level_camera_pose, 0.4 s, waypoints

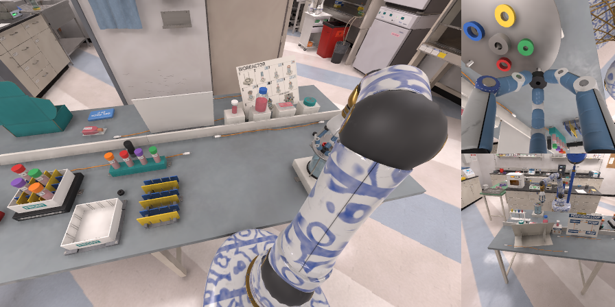R 340 469 447, -10 99 7, -73 -2 -68, 18, tips 0 -18 145, 16 8 146, -14 8 145. Base. Head -12 48. Camera 690, 0 74 67, 100 0 0
R585617362490599507427498432018t500500500i500500500m500500500 B500500500 E500500

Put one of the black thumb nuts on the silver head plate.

R585618362490599507427498432004t500511495i485490491m513494494
